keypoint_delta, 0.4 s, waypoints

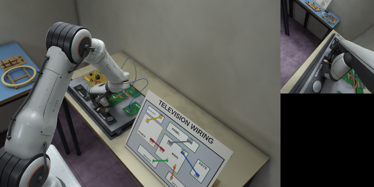R -206 935 906, -3 100 -3, -71 0 71, 6, tips 25 47 154, 25 87 157, 9 62 106, -14 57 94, -30 55 84. Base. Camera 967, 0 67 74, 100 0 0

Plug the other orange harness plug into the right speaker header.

R498500499496500504505500495t500503500i501493500m500500500r500500500l500500500 B500500500
